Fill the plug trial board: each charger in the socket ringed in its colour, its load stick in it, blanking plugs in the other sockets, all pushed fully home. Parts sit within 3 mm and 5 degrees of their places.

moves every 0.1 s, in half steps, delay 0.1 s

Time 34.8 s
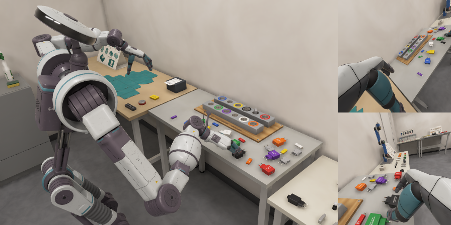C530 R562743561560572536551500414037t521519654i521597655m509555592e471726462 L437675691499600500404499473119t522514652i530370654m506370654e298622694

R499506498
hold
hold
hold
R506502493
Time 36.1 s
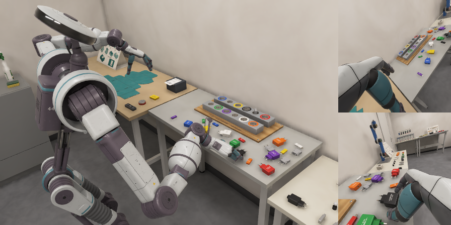C530 R564751558561571536551500414037t521519654i521597655m509555592e469726460 L437675691499600500404499473119t522514652i530370654m506370654e298622694

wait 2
Rt500504500i500497500
Rt500505500i500495500
hold
Rt500505500i501495500
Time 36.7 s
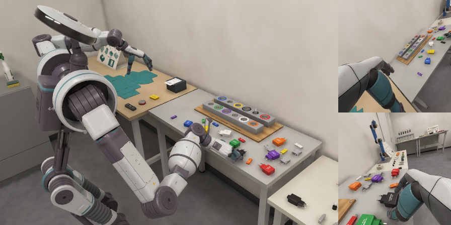C530 R564751558561571536551500414033t521521654i521595655m509555592e469726460 L437675691499600500404499473119t522514652i530370654m506370654e298622694

Rt500505500i501495500
Ri501495500
Rt500505500i500495500
Rt500500499i499500500
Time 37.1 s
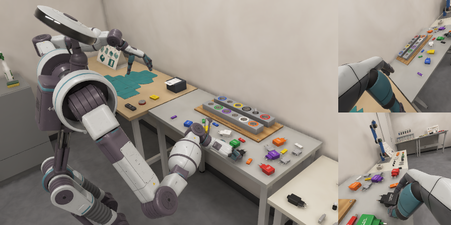C530 R564751558561571536551500414025t521526654i522589655m509555592e469726460 L437675691499600500404499473119t522514652i530370654m506370654e298622694

Rt501509498i501492499m500500499
Rt501518496i502483496m500499496
Rt502525494i504476494
Rm500500496
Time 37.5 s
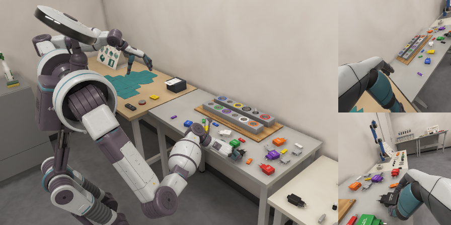C530 R564751558561571536551500414023t522528653i522588655m509555591e469726460 L437675691499600500404499473119t522514652i530370654m506370654e298622694

Rt502525494i504476494m500500496
Rm500500496
Rm500500496
Rm500500496
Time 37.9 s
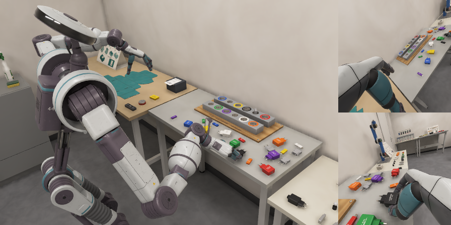C530 R564751558560571536551500414021t521529653i523587655m509554586e469726460 L437675691499600500404499473119t522514652i530370654m506370654e298622694

hold
R500498500t503524494m500500496
R500494500
R500488500500498500500
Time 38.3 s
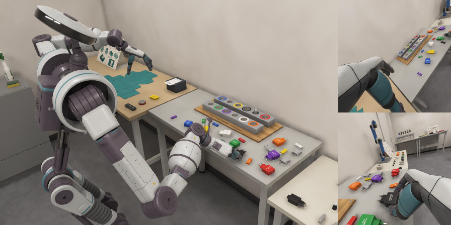C530 R564751558560571536551500414021t521530653i523588655m509554581e469726460 L437675691499600500404499473119t522514652i530370654m506370654e298622694

R503476505499496503500m500502498
R506462513498490505500
R513446532493478512500e546472503
R521436550484464518500e568458508
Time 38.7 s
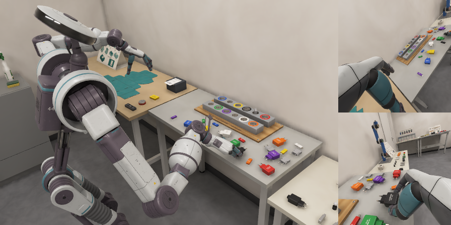C530 R564746560558572537553500416022t521530653i523588655m509556578e471725460 L437675691499600500404499473119t522514652i530370654m506370654e298622694

R531436565480454523500e580448520
R532446573476448524500e578448530
R533454575475446523500e577446537
R531462576473446522500e574446545
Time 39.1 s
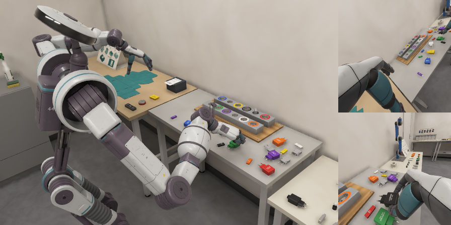C530 R568735572536584540575499434022t521530653i523588655m509556578e485716464 L437675691499600500404499473119t522514652i530370654m506370654e298622694

R532464578471446518500e571446553
R530468579471446514500e567446559
R530472579469446510500
R530476579468446508500
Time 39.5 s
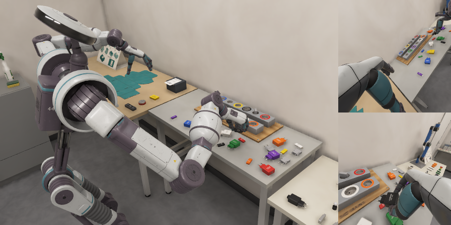C530 R574728588510596528595499470022t521530653i523587655m509556578e503703478 L437675691499600500404499473119t522514652i530370654m506370654e298622694

R528476579467448505500
R528478579468448502500
R525480581468446497500
R527482580469446495500e537444573
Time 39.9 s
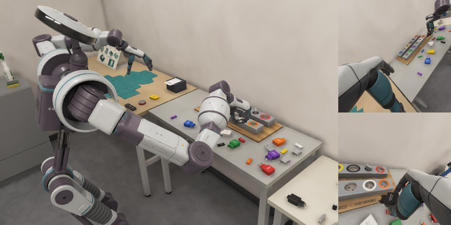C530 R579724603500600506600499507022t521530653i523587655m509556578e512693494 L437675691499600500404499473119t522514652i530370654m506370654e298622694

R524484579469448490500
R524482579470448488500
R522486580471446485500
R524488579474446481500
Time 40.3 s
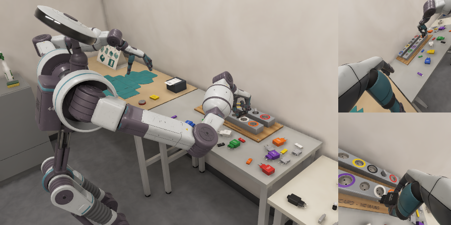C530 R584721616507599487592499538022t521530653i523587655m509556578e516685505 L437675691499600500404499473119t522514652i530370654m506370654e298622694

R521490578475448479500
R520490577476448478500t504524494
R520492577479446474500e506466546
R520494575481446474500e504470538
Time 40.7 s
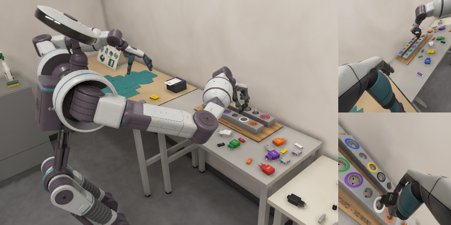C530 R589718632527593474572498569022t521529653i523587655m509556578e518677518 L437675691499600500404499473119t522514652i530370654m506370654e298622694

R519498573484446470500e502478532
R520502570486448471500e499486527
R520508566491450471500
R518512558494456472500
